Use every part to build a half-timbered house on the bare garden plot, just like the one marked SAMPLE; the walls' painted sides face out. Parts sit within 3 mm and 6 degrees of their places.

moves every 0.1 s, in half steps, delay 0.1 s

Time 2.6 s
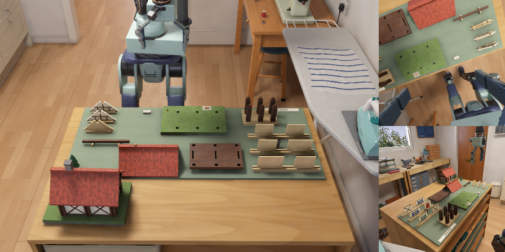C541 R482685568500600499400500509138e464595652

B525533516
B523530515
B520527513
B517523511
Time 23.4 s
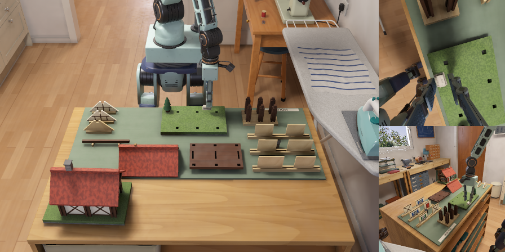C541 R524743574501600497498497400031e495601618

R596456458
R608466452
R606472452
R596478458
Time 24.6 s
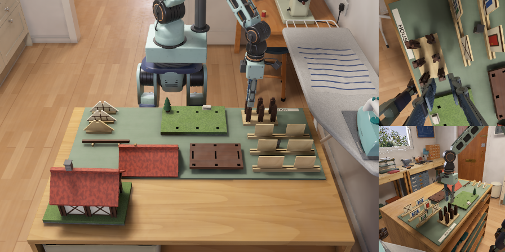C541 R560733559501600498498498400031e510610609

R500512500e510504500
R500526500
R502540500
R500546500
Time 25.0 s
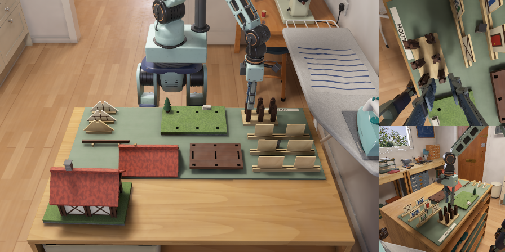C541 R560739559501600498498498400031e512612608

R500538500
R500524500
R500512500
R500504500
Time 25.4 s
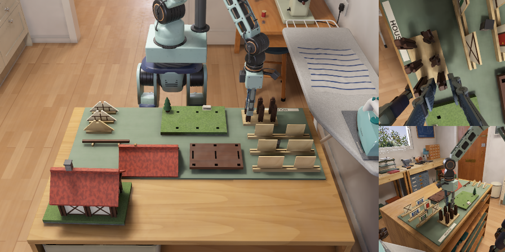C541 R560745559501600498498498400031e515615606

hold
hold
R500498500500498500481
hold
R500500500
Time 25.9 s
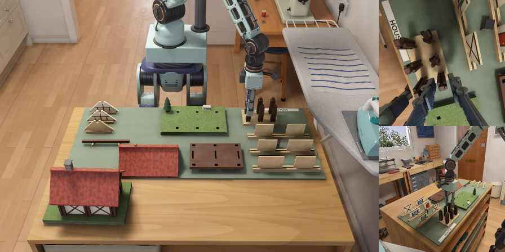C541 R560745559501600498499498400026e514614606

hold
hold
hold
R500500500502500500492
hold
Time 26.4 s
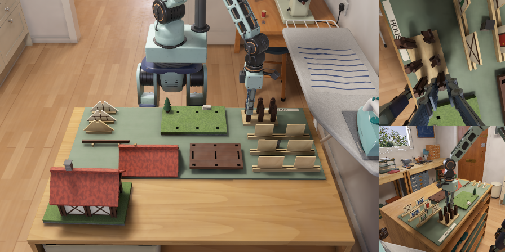C541 R560745559501600498499498400017e514615605

hold
hold
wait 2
R500488500
R496474500
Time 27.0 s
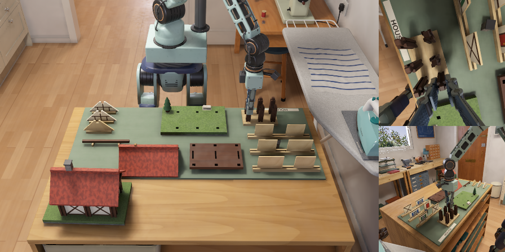C541 R560744559501600499499499400017e514614606

R476466496
R448468492
R416478486
R394492482
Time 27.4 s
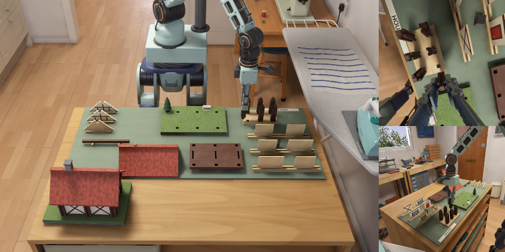C541 R549737557502600498499498400017e506609608

R384498480
R380496480
R378496480
R378498480
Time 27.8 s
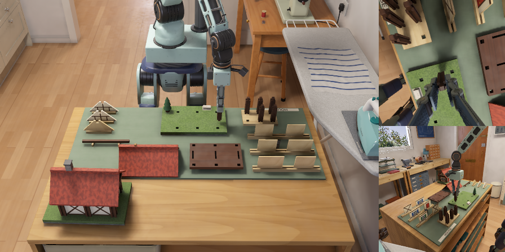C541 R520737551502600498499498400017e494605609

R380498480
R382496480
R392498482
R408502484
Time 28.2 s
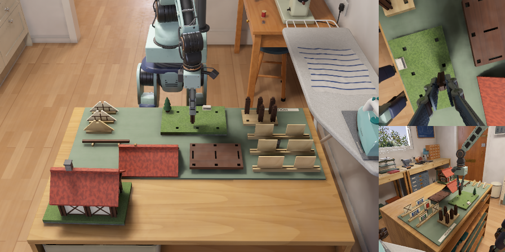C541 R498736547502600498499498400017e483604609

R438510488e488504492
R466514492
R486510496
hold
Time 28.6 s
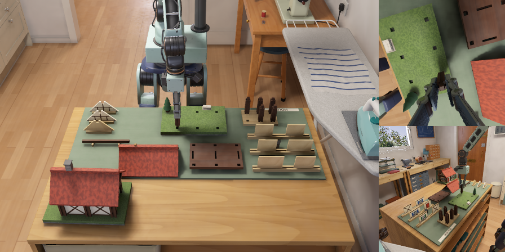C541 R488738545501600498499498400017e481605607

hold
hold
R500504500498500500500
R500508502498500498500
R500512502
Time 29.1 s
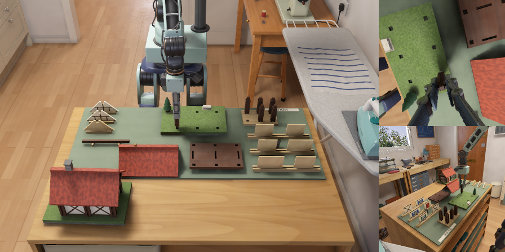C541 R488739545501600498499498400017e481605607

R500514500
R502516500
R502516500500500502500
R502510500
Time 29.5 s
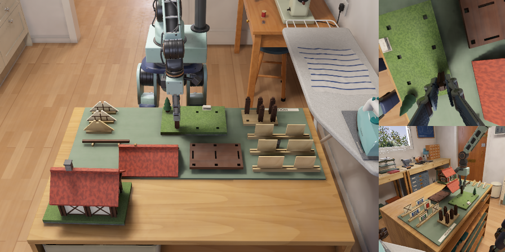C541 R488742545502600498499498400017e482607604

R500504500
hold
hold
R500504500500500500513
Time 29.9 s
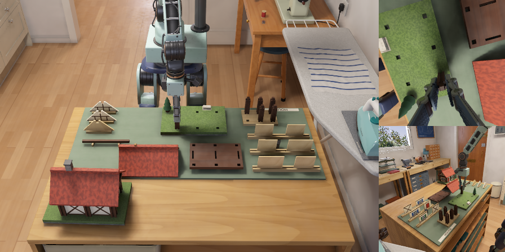C541 R489743545501600497499497400017e482607604

hold
R500502500
hold
hold
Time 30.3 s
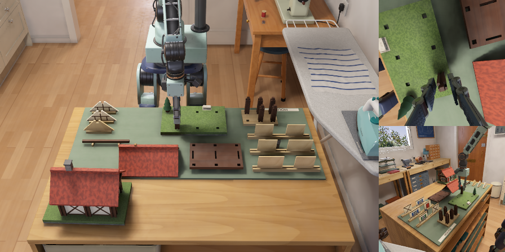C541 R489743545501600497499497400030e482607604

hold
R500482500
R500462500
R500442500
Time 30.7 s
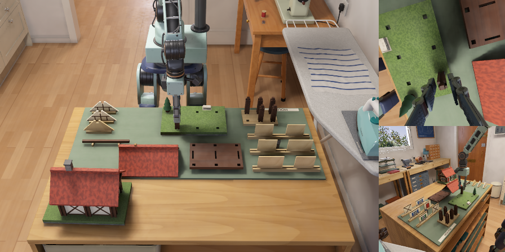C541 R489739545501600497499497400030e481605607

R506430502
R532426510
R564434520
R594466532
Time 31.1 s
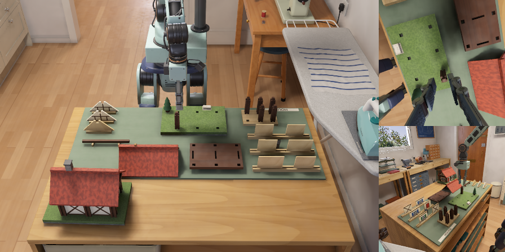C541 R496724548501600497499497400030e483600618

R610500538
R616516540
R618518540
R618518540
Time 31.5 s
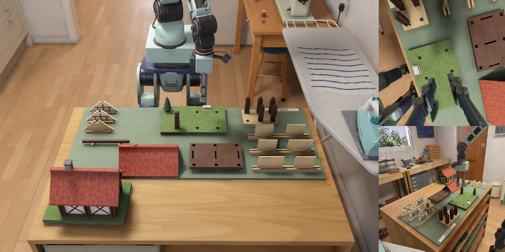C541 R520725557501600497499497400030e490600619

R616516538
R618516540
R614516540
R608516538
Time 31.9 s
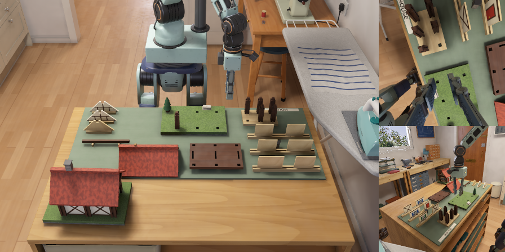C541 R546729566501600498499498400030e500603617

R590514530
R558516520
R530520510
R512514504
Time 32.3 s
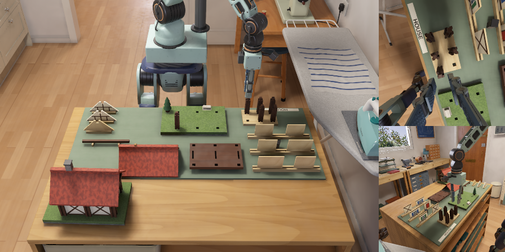C541 R560733571501600498499498400030e507606615

hold
hold
hold
hold
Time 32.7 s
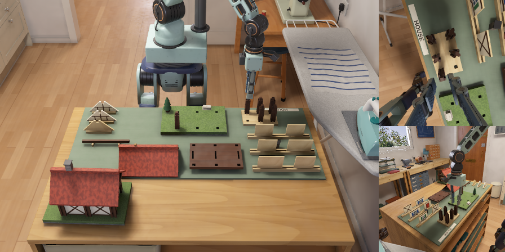C541 R560733571501600498499498400030e507606615

hold
R500514500
R500528500
R500542500502502500500
R498546500
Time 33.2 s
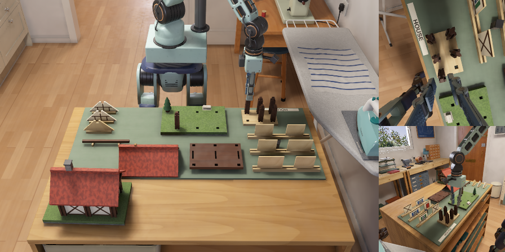C541 R560737571501600498499498400030e509608612

R498538498
R500526500
hold
R500504500
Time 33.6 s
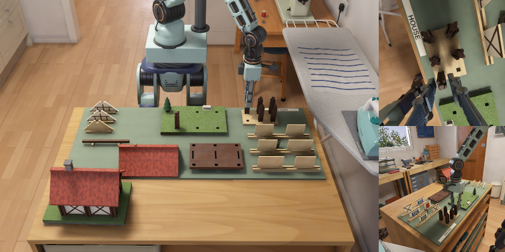C541 R560745571501600499498499400030e512611609

hold
hold
R500500500500500500481
hold
hold
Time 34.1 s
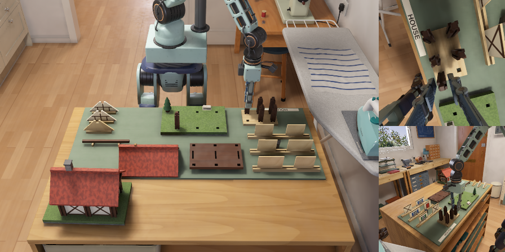C541 R560745571501600499498499400023e512611609

hold
hold
R500498500500500500492
hold
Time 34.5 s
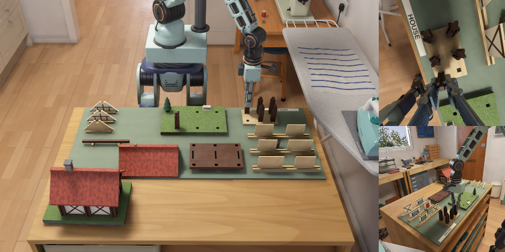C541 R560745571501600499498499400017e512611609

R500500500
hold
R500498500
R500486500
R496472500
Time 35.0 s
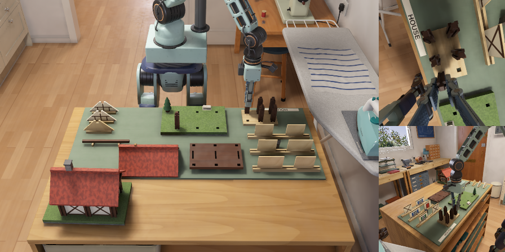C541 R560744571501600499498499400017e511610610

R478460500
R456458500
R422468500
R392482502
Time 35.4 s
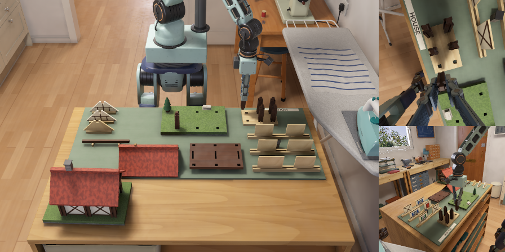C541 R550736571502600498498498400017e503605615

R378490502
R376494500
R376496500
R376496500500498502500
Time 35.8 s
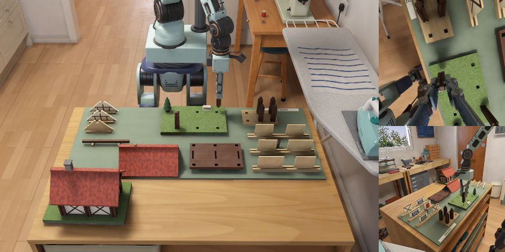C541 R523734570502600498498498400017e490599622

R376496502
R378498502
R388506500
R408514500
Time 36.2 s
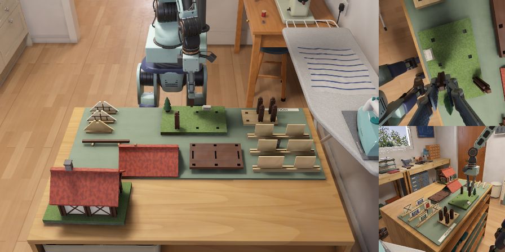C541 R497734570502600498499498400017e482597626

R442522500
R472526500e504506480
R490518500
hold
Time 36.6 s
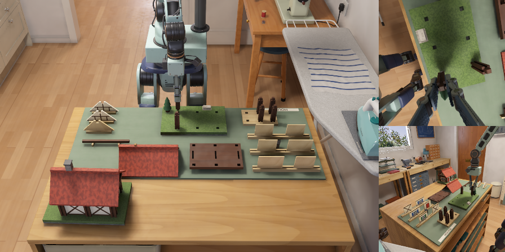C541 R488739570501600498499498400017e481598623

hold
R502504500
R502508498500498502500
R502512498
